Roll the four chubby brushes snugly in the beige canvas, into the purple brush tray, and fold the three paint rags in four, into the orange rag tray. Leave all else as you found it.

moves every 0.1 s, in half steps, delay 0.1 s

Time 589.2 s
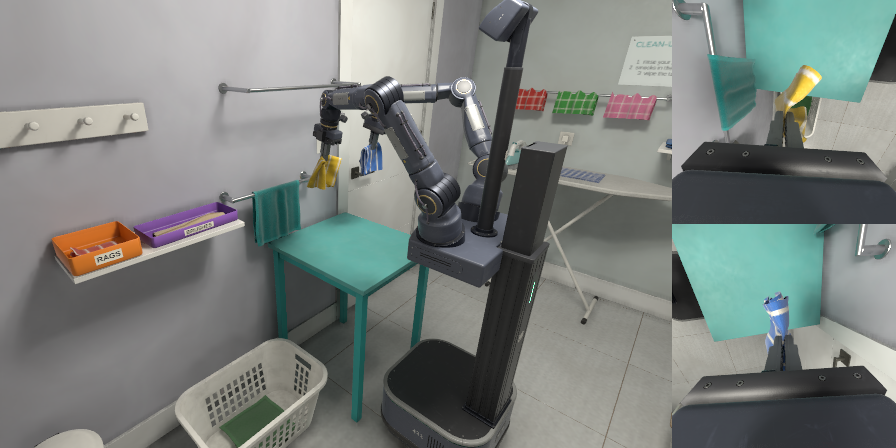C524 R541597668485598514429480567003e628535648 L490597613485598514571520433003e537531537

hold
hold
hold
hold
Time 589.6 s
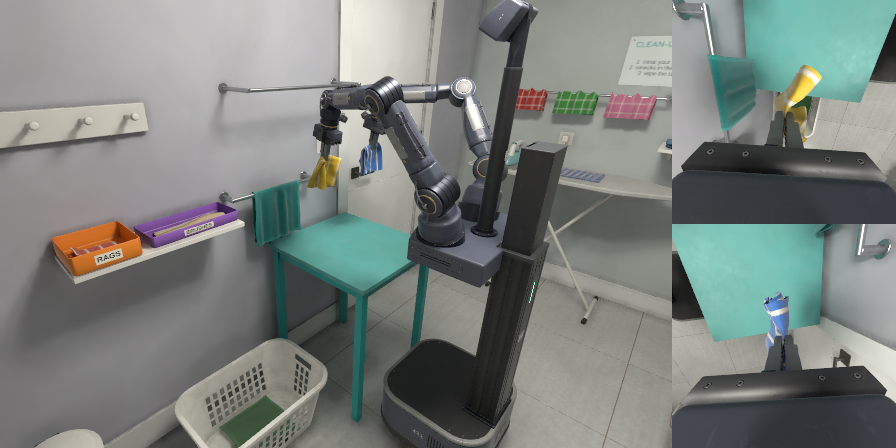C524 R542597668485598514429480567003e628535648 L490598613485598514571520433003e537531537

B496506500
B488518500
B480530500
B476536500
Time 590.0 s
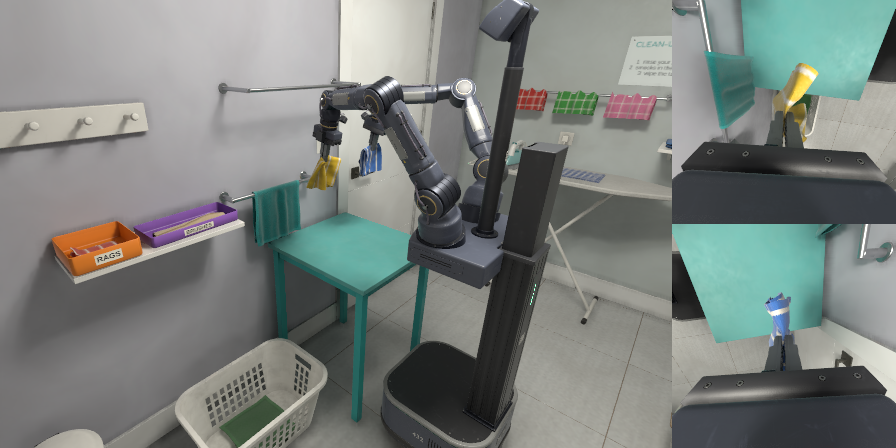C524 R541598664485598513429480567003e628535645 L490598609485598513571520432003e536531533

B477535501
B483525501
B492512500
B499507500
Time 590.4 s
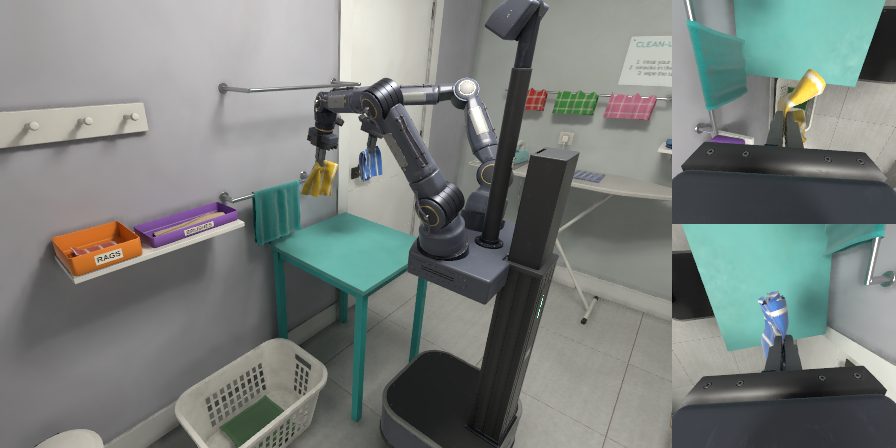C524 R537597646485598514428479567003e624535628 L486597591485598514571521433003e533531517

B501512500
B500522500
B500532500
B500541500
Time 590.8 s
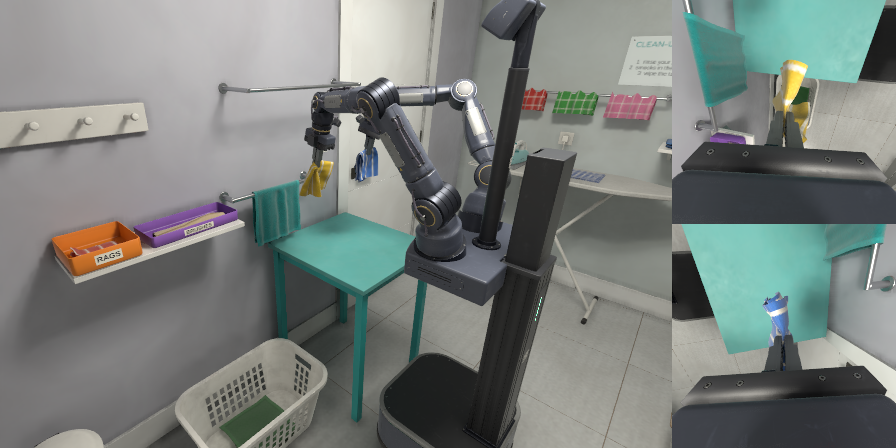C524 R534598643485598513429480567003e621536624 L482598588485598514571520433003e530531513

B499548500
B499554500
B499559500
B500564500
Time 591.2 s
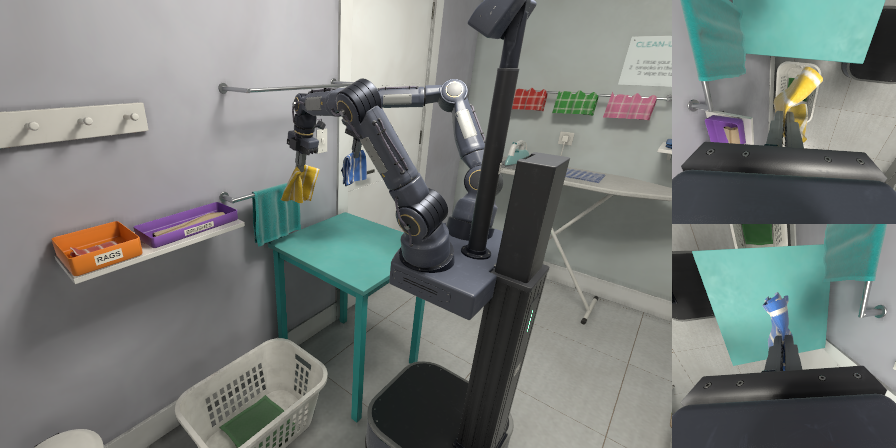C524 R517597624485598514429480567003e603535605 L465597570485598514571520433003e512531493

B500569500
B499571500
B499571500
B499569500
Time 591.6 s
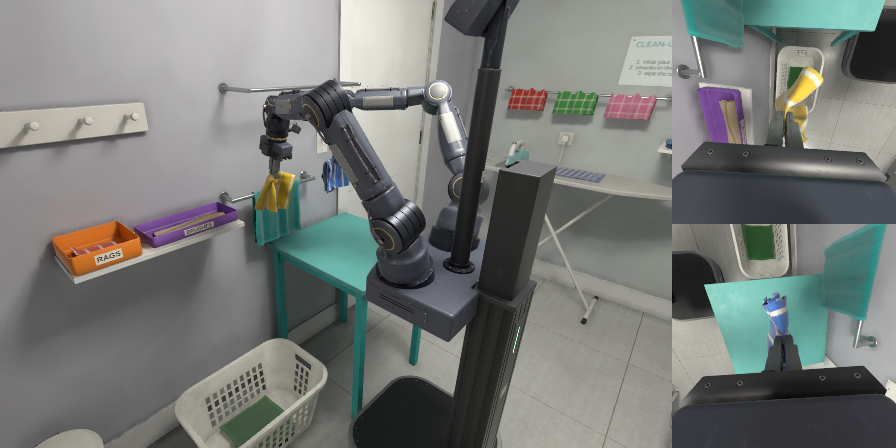C524 R496597602485598514429480567003e583535583 L445598547485598514571520433003e492531471

B500568500
B499566500
B499559500
B499553500
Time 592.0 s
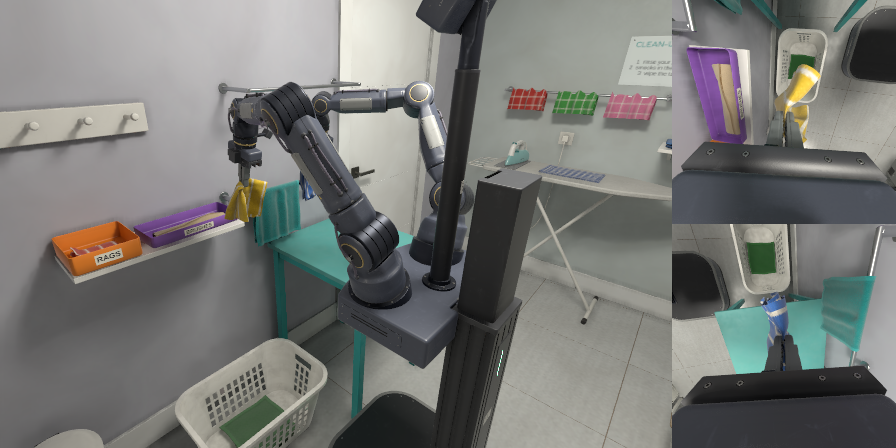C524 R477597581485598514428480567003e565535562 L426598527486598514571520433003e473531451

B500548500
B500540500
B500532500
B500523500
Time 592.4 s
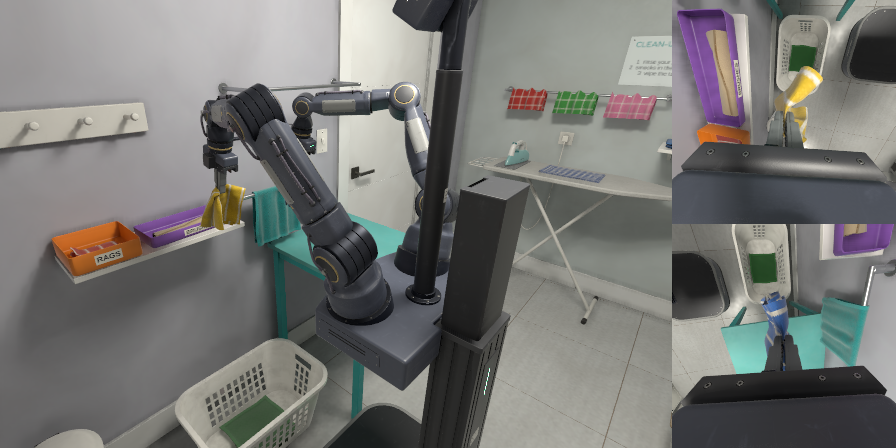C524 R467597570485598514429480567003e555535551 L415598515485598514571520433003e463531440

B500513500
B500506500
B501506500
B503514500
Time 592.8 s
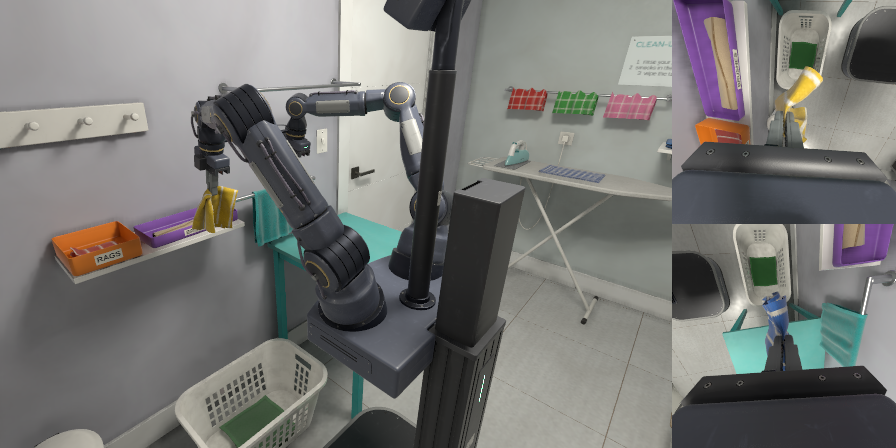C524 R463597566485598514429479567003e550535546 L412597511485598514571520433003e458531435

B506524500
B508533500
B510540499
B512548499
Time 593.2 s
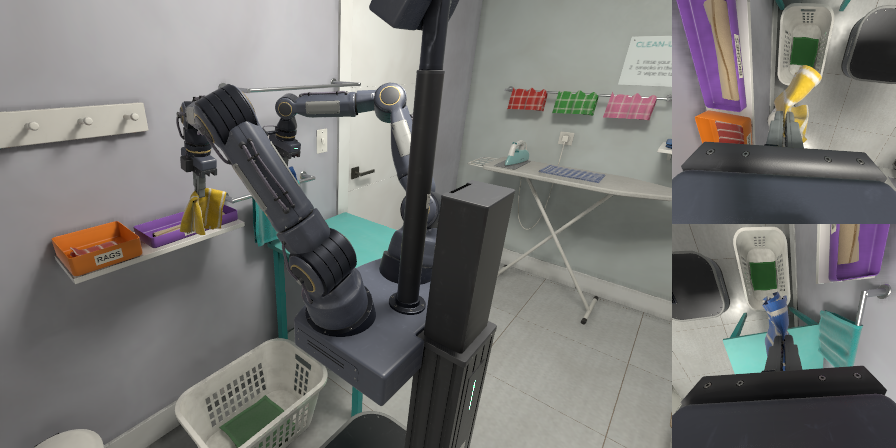C524 R454598560485598514429480567003e542535541 L402598505485598514571520433003e451531430

B513554499
B514559499
B515562499
B516567499
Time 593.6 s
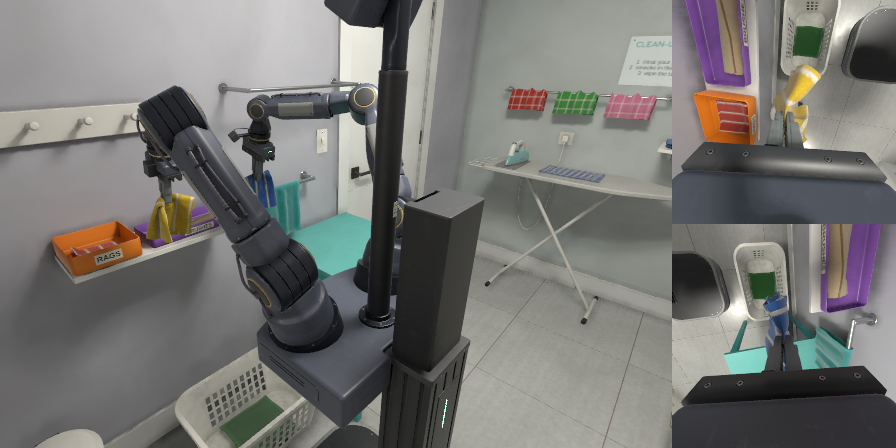C524 R431597545485598514429479567003e517535525 L380597491485598514571520432003e426531414

B516567500
B517570499
B517568499
B516566499
